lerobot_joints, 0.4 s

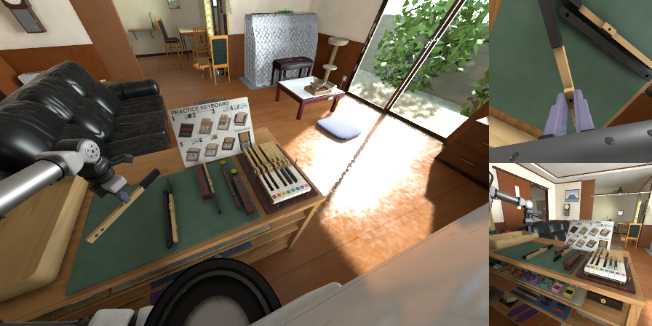R joints -78 108 101 100 74 77 25, 691 255 154, 0 0 -100, -68 -74 0, 11. Torso joints 627. Base. Camera 245 -29 660, 65 -25 -72, -37 -93 0
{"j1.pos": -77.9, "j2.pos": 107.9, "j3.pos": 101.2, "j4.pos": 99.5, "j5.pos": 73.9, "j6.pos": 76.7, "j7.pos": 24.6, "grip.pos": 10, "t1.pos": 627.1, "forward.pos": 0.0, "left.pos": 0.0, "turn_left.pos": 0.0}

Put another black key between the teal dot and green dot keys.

{"j1.pos": -69.0, "j2.pos": 107.4, "j3.pos": 98.5, "j4.pos": 108.1, "j5.pos": 75.9, "j6.pos": 77.0, "j7.pos": 35.9, "grip.pos": 0, "t1.pos": 627.1, "forward.pos": -0.1, "left.pos": 0.0, "turn_left.pos": 0.0}
